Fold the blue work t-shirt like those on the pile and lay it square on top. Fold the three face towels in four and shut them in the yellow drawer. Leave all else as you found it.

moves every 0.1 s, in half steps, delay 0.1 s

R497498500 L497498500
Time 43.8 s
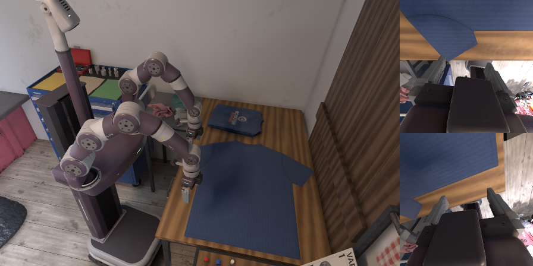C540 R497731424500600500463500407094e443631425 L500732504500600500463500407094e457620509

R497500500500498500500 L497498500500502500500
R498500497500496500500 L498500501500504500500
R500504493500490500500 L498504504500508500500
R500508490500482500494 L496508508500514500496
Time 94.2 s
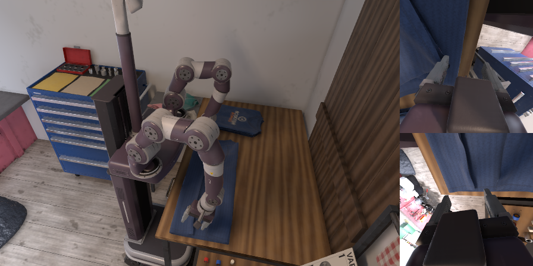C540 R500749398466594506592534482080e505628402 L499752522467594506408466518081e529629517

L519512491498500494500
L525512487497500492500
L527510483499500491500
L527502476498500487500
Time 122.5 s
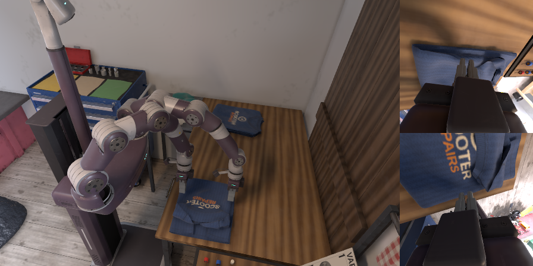C540 R488752441495597476482475405007e463636433 L545755434495597476481476405008e500651462

R498534497 L495526489497500500500
R496530495 L495522486
R497522492500500500500 L494514485
R497512490 L494506482
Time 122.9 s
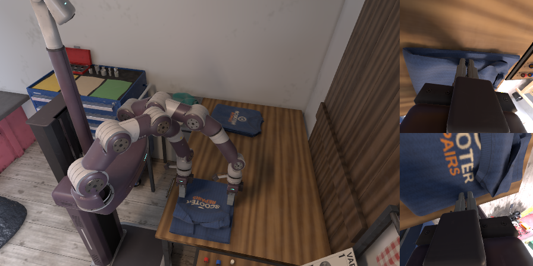C540 R487759440495597475482475405007e464642435 L545760432495597475481475405008e501655461

R494504485 L492502479
R494500478 L493500473
R492498469 L492498469
R491498460 L492498466
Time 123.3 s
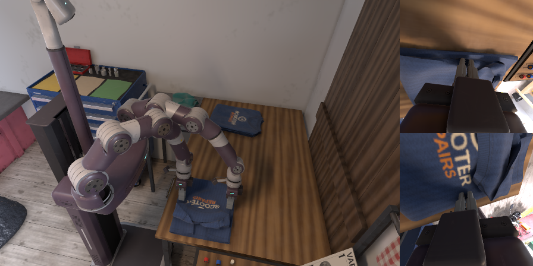C540 R487761437495597475482475405007e465643433 L544761427495597475481475405008e500657458

R491498457 L491498464
R489500458 L491498464
R490498463 L491498464
R491498464 L491498467
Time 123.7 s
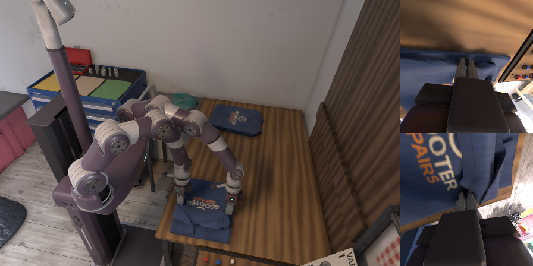C540 R485761428496597476482475405007e466641429 L543761419495597475481475405008e499658453

R492500466 L491498467
R491500467 L491498467
R492498469 L491498467
R491500467 L492498466
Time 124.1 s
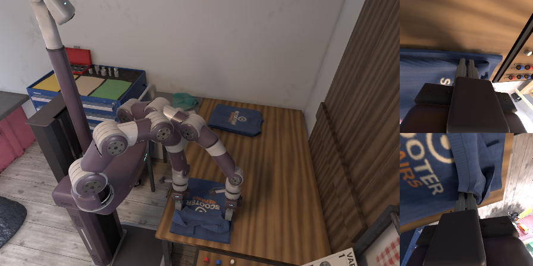C540 R484761421496597476482475405007e467639424 L541761412495597475481475405008e497659449

R493498470 L491498467
R493498473 L492498471
R494500478 L495498479
R495500486 L495498486
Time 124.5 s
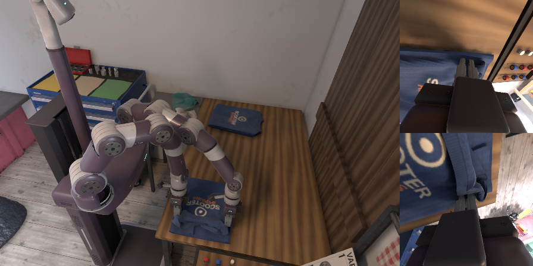C540 R482761414495597475482475405007e468639420 L540761405495597475481475405008e496661445

R495498494 L496498491
hold
hold
hold
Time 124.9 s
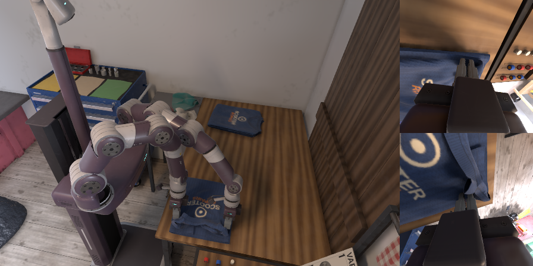C540 R482761412495597475482475405007e468638419 L539761402495597475481475405008e495662444

hold
hold
L498498501
hold
hold
L498498501
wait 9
R498500497 L496498498
R498500494 L495498494
R497498490 L493498488
